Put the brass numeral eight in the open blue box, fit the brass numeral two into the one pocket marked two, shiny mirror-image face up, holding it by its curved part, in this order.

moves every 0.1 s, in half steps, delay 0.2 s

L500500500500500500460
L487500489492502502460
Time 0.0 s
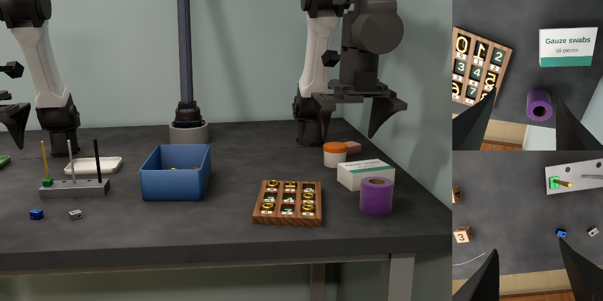C517 R402553441501600502600499501075 L549554444499600501600501502075

L465500470480508503460
L449506455472510505500
L439510448467514507460
L442518445466516505481
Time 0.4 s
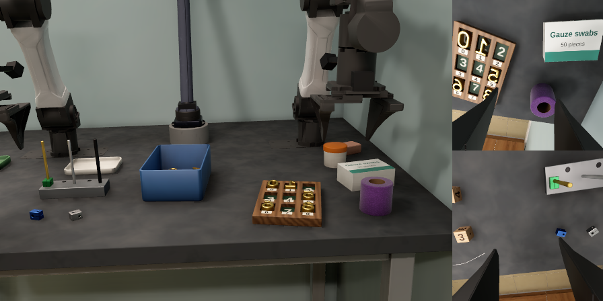C517 R402553441501600502600499501075 L547554441499600495600501499060

L450526443465516501500
L455534446465516501500
L456538451465516501500
L461536463469514500500
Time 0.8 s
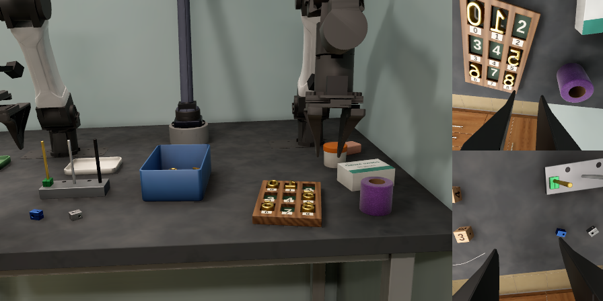C517 R402553441501600502600499501075 L538559431496597476600502490030

L470530471475510498500
L482518480481508499500
hold
hold
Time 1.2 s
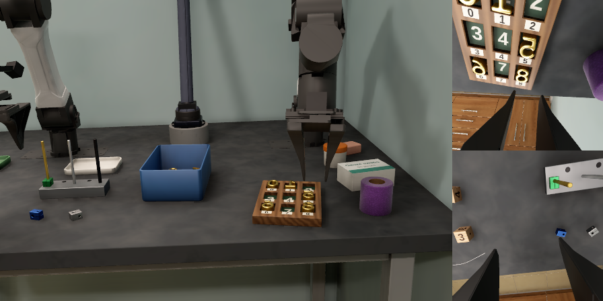C517 R402553441501600502600499501075 L532566424494592462599500483030

L498494499
hold
L494512500499498498500
L485542498504494499500
L483560496506494498500
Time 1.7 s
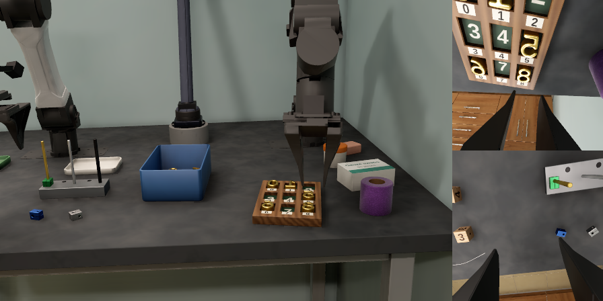C517 R402553441501600502600499501075 L531567423493591460598500482030

L487566497
L497554503
L499536504
L499520504504498499500
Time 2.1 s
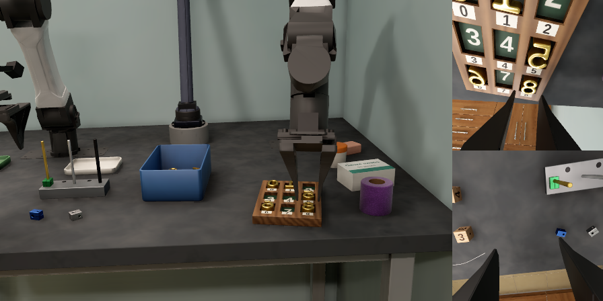C517 R402553441501600502600499501075 L529574422494592460599500485030

hold
L499514504502498499470
hold
L501514504
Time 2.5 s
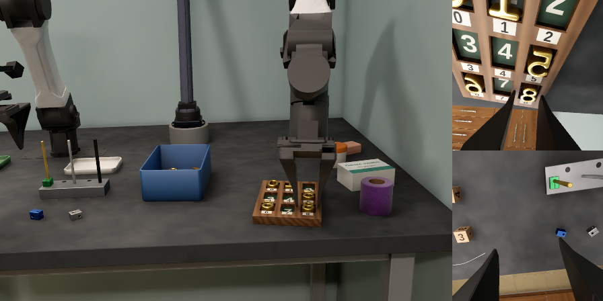C517 R402553441501600502600499501075 L529576422494592461599500485030

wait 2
L501500504
L500476500499498498500
L498456501498500499500
L495438497
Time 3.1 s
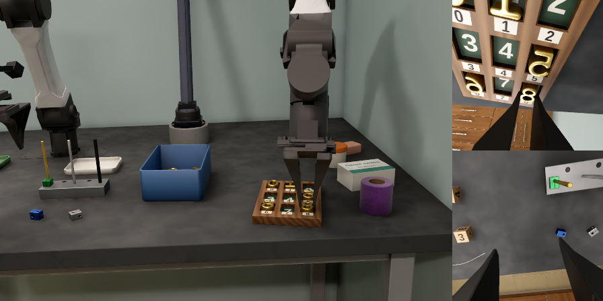C517 R402553441501600502600499501075 L529576422494592461599500485018

L473432507494498502500
L441432519494496502500
L413436533494494502500
L401442542494494502500
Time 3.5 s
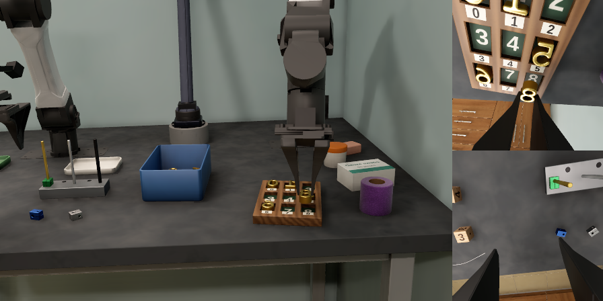C517 R402553441501600502600499501075 L527570424495592462599500486018

L400446546494494502500
L401452548496492501500
L399462549498492501500
L394474552500494500500
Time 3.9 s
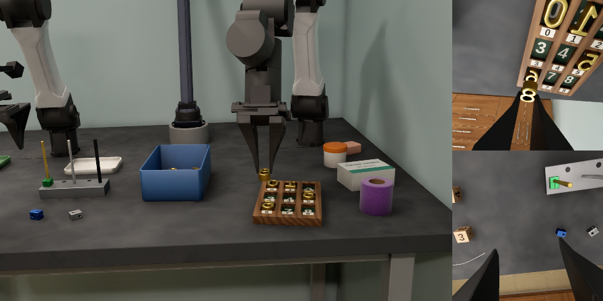C517 R402553441501600502600499501075 L510563431496592461599500489018

L389486551499494498500
L389494550499494498500
L395502550499492498500
L402504552
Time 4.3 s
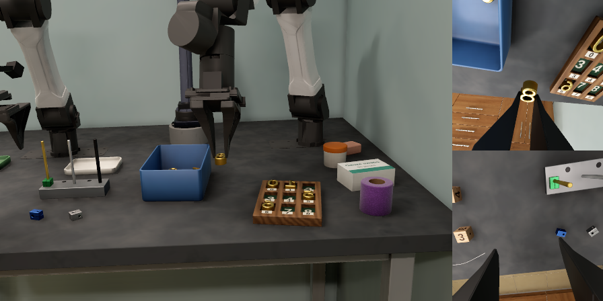C517 R402553441501600502600499501075 L492558440497592461600500492018

L415504547499494498500
L429502537
L452500523
L472500511500498500500
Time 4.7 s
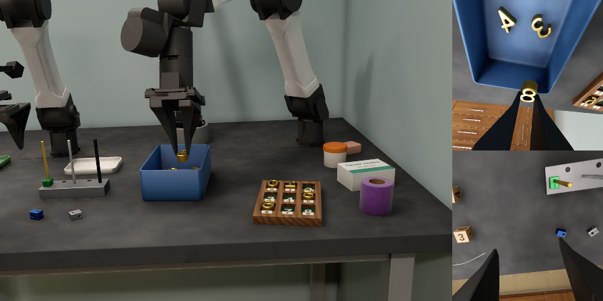C517 R402553441501600502600499501075 L476559448499592461600500496018

hold
hold
L498506499
L500530500496498501500
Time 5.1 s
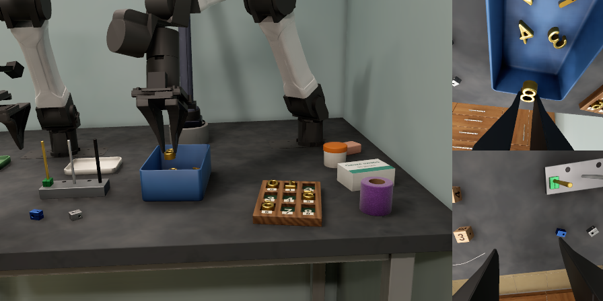C517 R402553441501600502600499501075 L472559451499592461600500496018

L501558502495498503500
L504586509496498501500
L505586511499498498500
L502566506
L499548498
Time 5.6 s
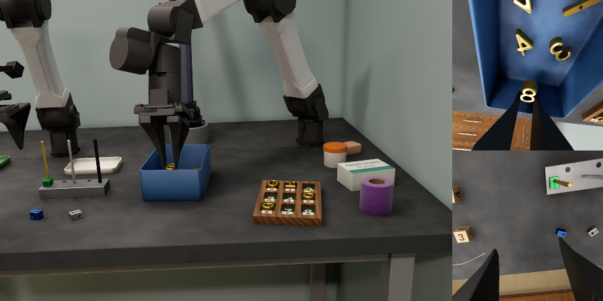C517 R402553441501600502600499501075 L472568451498592461600500497018

L502536499
hold
hold
L504518501
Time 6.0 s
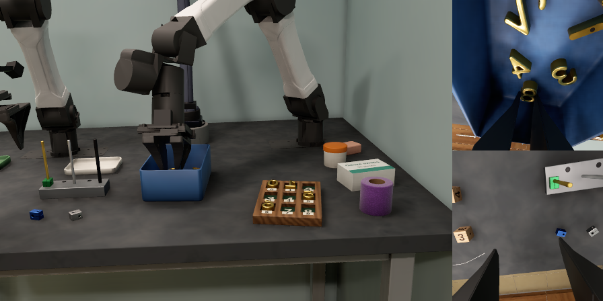C517 R402553441501600502600499501075 L472575451497591459600502497018

L504518501501500496510
hold
hold
hold
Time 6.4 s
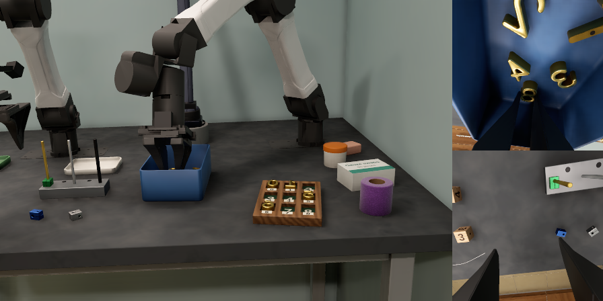C517 R402553441501600502600499501075 L472576452497591459600501497020

L502512501
L497482505502500499500
L492456508503500505500
L492458519514498507500
L497472528524498506500
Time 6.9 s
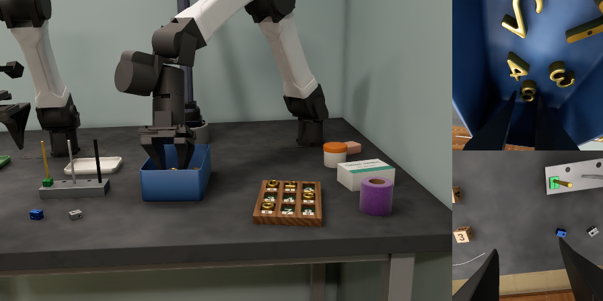C517 R402553441501600502600499501075 L472575452498592460600501497028

L497482538533500508500
L496490540535500507500
L496498542537500507500
L498504546537500507500
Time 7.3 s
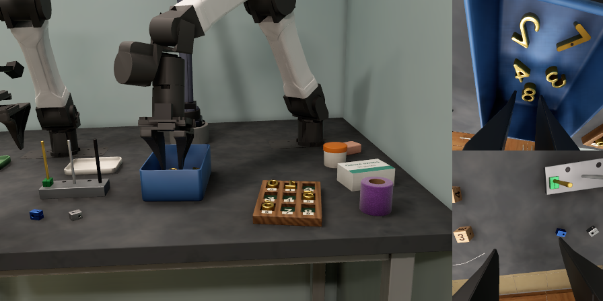C517 R402553441501600502600499501075 L472571458494596474600505497028

L498506546536500505500
L496502542533498506500
L494500526522498505500
hold
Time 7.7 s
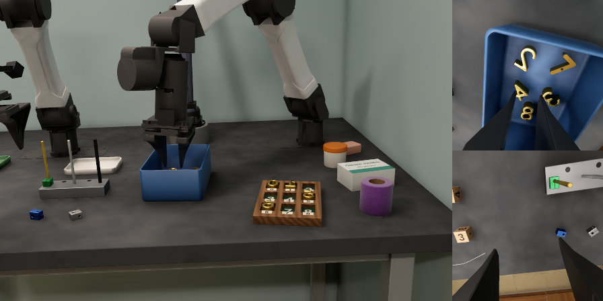C517 R402553441501600502600499501075 L471571466490599495600509497028

L496502501
hold
L499504502
L495506520500500500500
L493508537498502501500
L494518547
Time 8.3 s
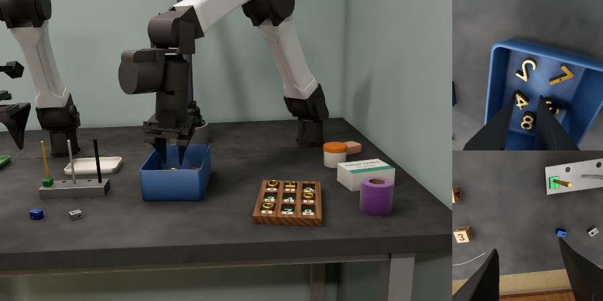C517 R402553441501600502600499501075 L471570468488599501599512498028

L493522545500502500500
L493520529
L495512514497500503500
hold
